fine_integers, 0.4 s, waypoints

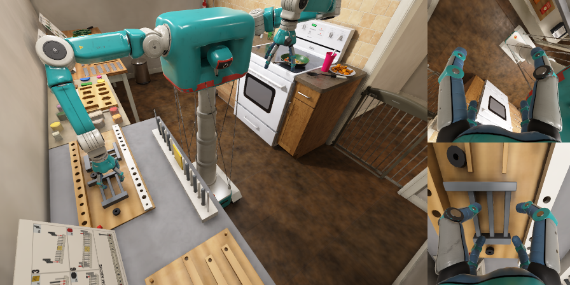R 208 -613 70, 0 -1 -100, 71 71 0, 79, tips 0 -46 123, 46 0 123, 0 46 123, -46 0 123. L 329 151 446, 0 0 -100, 0 -100 0, 126, tips 0 73 123, 73 0 123, 0 -73 123, -73 0 123. Base. Camera 858 -546 764, -59 42 -69, 56 83 3
20805,-61293,7016,11996,29001,-101,7850,0,-4627,12327,4582,0,12290,0,4563,12337,-4560,0,12343,32914,15056,44574,-31409,-25,15,12610,0,7268,12314,7279,0,12309,0,-7279,12309,-7279,0,12309,0,0,0

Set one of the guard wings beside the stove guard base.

20924,-61391,2323,11874,28996,-26,7881,0,-4688,12343,4551,0,12310,0,4599,12338,-4594,0,12344,32963,15076,44562,-31408,-27,2,12610,0,7273,12311,7279,0,12308,0,-7278,12309,-7280,0,12308,-2,-4,2
